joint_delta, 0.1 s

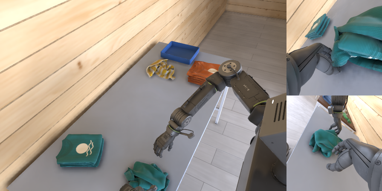R joints 97 54 -123 119 77 -27 3, 433 -124 103, 0 1 -100, 42 91 1, 40, tips 12 13 105, 18 65 105, 3 66 105, -11 66 103, -23 68 92. L joints 71 41 -107 108 26 -53 79, 493 103 12, 0 0 -100, -96 27 0, 28, tips 12 -17 105, 18 -57 105, 3 -57 105, -10 -53 102, -24 -46 92. Torso joints 742. Base. Camera 214 369 981, 40 -61 -68, -86 -51 -5

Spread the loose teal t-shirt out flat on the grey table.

R500500500499501500499501t500500500i500500500m500500500r500500500l500500500 L498499500498497501501489t500493500i500505500m500505500r500505500l501505500 B500500500
